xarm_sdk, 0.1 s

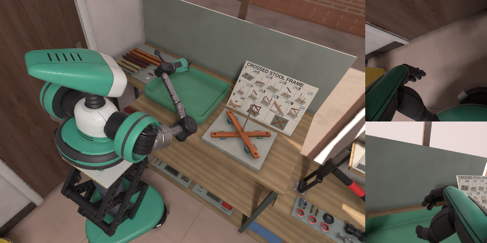R 664 -39 1064, 67 20 -71, 66 -61 44, 42, tips 15 18 124, 24 75 125, 6 75 125, -10 40 66, -21 39 60. L -5 333 321, 5 -47 -88, 40 -80 45, 96, tips 15 12 123, 21 -106 124, 4 -106 125, -13 -107 122, -28 -104 102. Base. Camera -318 -578 1829, 59 30 -75, 51 -86 6
right.set_servo_cartesian([664.4, -38.7, 1063.8, 148.2, -32.9, 65.6])
right.set_gripper_position(372)
right.move_thumb(14.8, 18.2, 123.9)
right.move_index(24.1, 75.2, 125.4)
right.move_middle(6.2, 75.3, 125.2)
right.move_ring(-9.7, 40.4, 65.9)
right.move_little(-21.1, 39.1, 59.7)
left.set_servo_cartesian([-4.9, 333.4, 321.4, 153.2, 8.4, 22.4])
left.set_gripper_position(850)
left.move_thumb(15.1, 12.0, 123.1)
left.move_index(21.1, -105.7, 124.2)
left.move_middle(4.0, -106.2, 125.3)
left.move_ring(-12.5, -106.9, 121.5)
left.move_little(-28.1, -104.4, 102.2)
base.move(0.0, 0.0, 0.0)

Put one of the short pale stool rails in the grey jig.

right.set_servo_cartesian([664.7, -37.2, 1063.7, 148.2, -32.8, 65.6])
right.set_gripper_position(376)
right.move_thumb(14.7, 18.2, 123.8)
right.move_middle(6.2, 75.5, 125.7)
right.move_ring(-9.7, 40.5, 65.9)
right.move_little(-20.9, 39.0, 59.7)
left.set_servo_cartesian([-4.8, 333.9, 321.0, 153.1, 8.4, 22.4])
base.move(22.0, 34.6, 6.1)
